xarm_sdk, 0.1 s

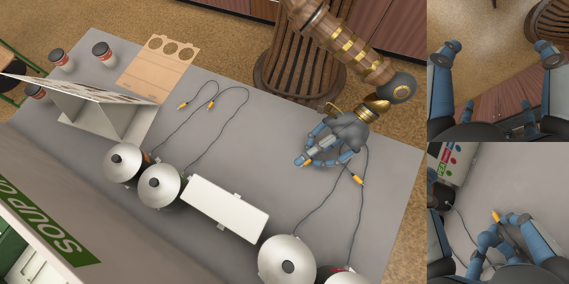R 776 132 20, 59 -44 -67, -54 41 -74, 95, tips 0 -141 158, 17 4 179, 0 -26 113, -17 4 179. L 337 681 422, 0 0 -100, 0 -100 0, 195, tips 0 110 179, 110 0 179, 0 -110 179, -110 0 179. Base. Camera 1053 27 762, -29 -28 -91, -34 92 -18
right.set_servo_cartesian([775.7, 131.8, 19.5, -132.4, 0.3, -126.9])
right.set_gripper_position(415)
right.move_thumb(0.0, -140.9, 158.2)
right.move_index(16.9, 4.0, 178.8)
right.move_middle(0.0, -25.9, 113.3)
right.move_ring(-16.6, 3.8, 179.2)
left.set_servo_cartesian([337.2, 680.6, 422.0, 179.9, 0.1, 0.0])
left.set_gripper_position(850)
left.move_thumb(0.0, 109.8, 178.8)
left.move_index(109.8, 0.0, 178.8)
left.move_middle(0.0, -109.9, 178.8)
left.move_ring(-109.8, 0.0, 178.8)
base.move(0.0, 0.0, 0.0)

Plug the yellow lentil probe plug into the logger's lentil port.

right.set_servo_cartesian([773.4, 133.1, 15.4, -133.0, 0.2, -126.8])
right.set_gripper_position(416)
right.move_thumb(0.0, -141.0, 158.1)
right.move_index(2.9, 0.0, 172.8)
right.move_middle(0.0, -25.7, 113.3)
right.move_ring(-2.2, -0.2, 172.7)
left.set_servo_cartesian([337.5, 680.7, 421.9, 179.9, 0.1, 0.0])
